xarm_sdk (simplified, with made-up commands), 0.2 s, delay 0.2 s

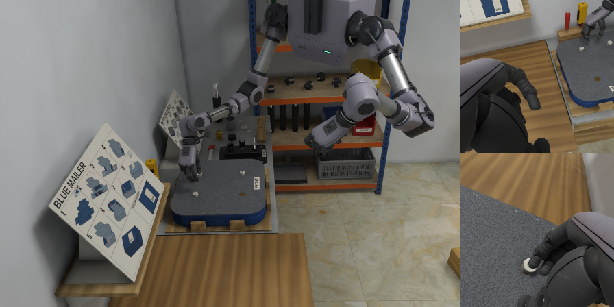R 543 -260 152, -15 8 -99, 85 52 -9, 33, tips 15 23 125, 23 71 125, 5 71 125, -11 40 66, -27 38 59. L 432 303 462, -36 -22 -91, -79 58 17, 20, tips 16 -22 108, 23 -71 110, 5 -43 74, -11 -40 66, -27 -38 60. Base. Camera 1373 944 1143, -55 -65 -52, -73 68 -7
right.set_servo_cartesian([543.4, -259.6, 151.8, -174.7, -8.3, 120.8])
right.set_gripper_position(291)
right.move_thumb(15.2, 22.9, 124.7)
right.move_index(22.6, 70.8, 125.2)
right.move_middle(5.0, 70.7, 125.3)
right.move_ring(-11.3, 40.2, 66.0)
right.move_little(-27.1, 37.7, 59.2)
left.set_servo_cartesian([432.5, 302.6, 462.3, 169.1, -22.5, -122.0])
left.set_gripper_position(174)
left.move_thumb(15.6, -22.3, 108.3)
left.move_index(23.0, -70.5, 109.8)
left.move_middle(5.0, -43.3, 74.3)
left.move_ring(-11.3, -39.9, 66.4)
left.move_little(-27.0, -37.7, 59.8)
base.move(0.0, 0.0, 0.0)

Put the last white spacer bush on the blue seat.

right.set_servo_cartesian([501.5, -290.1, 153.0, -166.4, -14.8, 104.7])
right.set_gripper_position(292)
right.move_thumb(15.1, 23.1, 124.7)
right.move_index(22.7, 70.8, 125.3)
right.move_middle(5.0, 70.0, 125.3)
right.move_ring(-11.5, 39.6, 65.6)
right.move_little(-27.3, 37.6, 59.3)
left.set_servo_cartesian([432.4, 302.5, 462.2, 169.1, -22.5, -122.0])
left.set_gripper_position(175)
left.move_thumb(15.7, -22.4, 108.3)
left.move_index(23.1, -69.8, 109.3)
left.move_middle(5.0, -43.3, 74.6)
left.move_ring(-11.2, -39.8, 65.8)
left.move_little(-27.1, -37.0, 59.2)
